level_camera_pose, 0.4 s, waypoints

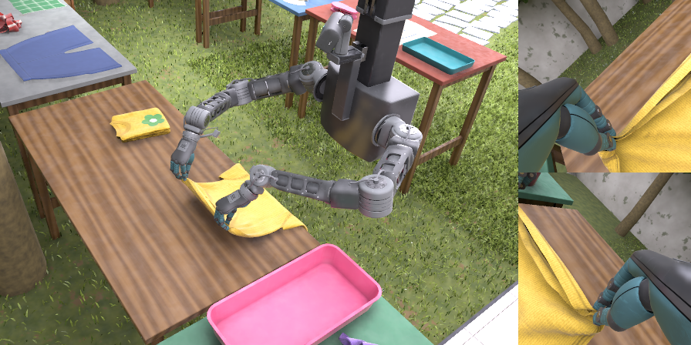R -202 1190 1408, -4 100 -9, -46 -10 -88, 0, tips 15 37 125, 21 51 126, 4 51 127, -12 47 121. L -39 1190 1183, -7 100 -2, 94 8 32, 0, tips 16 -40 125, 21 -51 126, 9 -53 126, -12 -47 122. Base. Camera 1335, 4 63 77, 100 -6 0
R449798602496600491454490412000t500500500i500500500m500500500r500500500 L490798546493600498594508532000t500500500i500500500m500500500r500500500 B500500500

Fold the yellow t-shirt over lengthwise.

R439811595496600491453490412000t506546474i497472485m502484491r500501501 L480810538492600497594508532000t506455472i497528485m496514492r500499500
